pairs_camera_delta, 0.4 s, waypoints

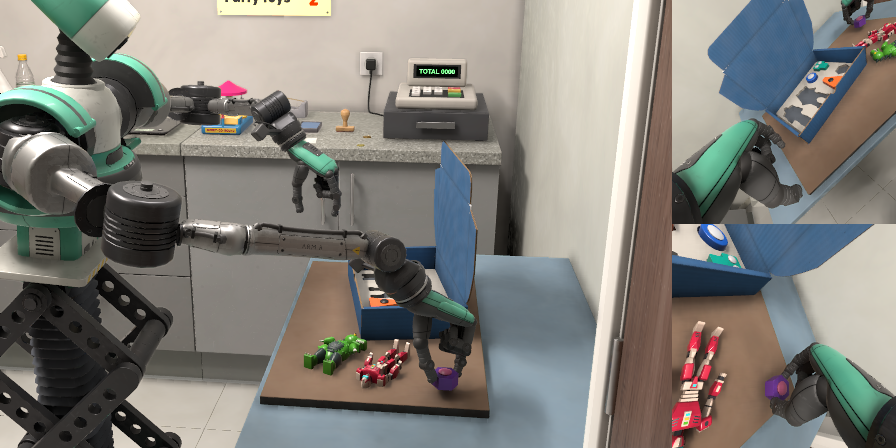R 163 219 1226, 7 99 9, 89 -10 45, 17, tips 15 25 124, 15 68 125, 7 45 63, -10 42 56, -22 42 51. L -38 -32 1668, 0 95 32, -95 -11 30, 39, tips 15 -9 125, 15 -84 125, 6 -44 74, -10 -40 66, -21 -39 59. Camera 654, 0 -95 -32

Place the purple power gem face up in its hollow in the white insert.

R: position x=-43 y=-136 z=+84 rotation rx=+0.0 ry=+12.6 rz=+4.2 grip=-15 thumb thumb_x=+2 thumb_y=+25 thumb_z=-7 index index_x=+4 index_y=-25 index_z=-8 middle middle_x=+0 middle_y=+0 middle_z=+0 ring ring_x=+0 ring_y=+0 ring_z=+0 little little_x=+0 little_y=+0 little_z=+0 | L: position x=-1 y=+0 z=+1 grip=+1 thumb thumb_x=+0 thumb_y=+0 thumb_z=+0 index index_x=+0 index_y=+0 index_z=+0 middle middle_x=+0 middle_y=+0 middle_z=+0 ring ring_x=+0 ring_y=+0 ring_z=+0 little little_x=+0 little_y=+0 little_z=+0
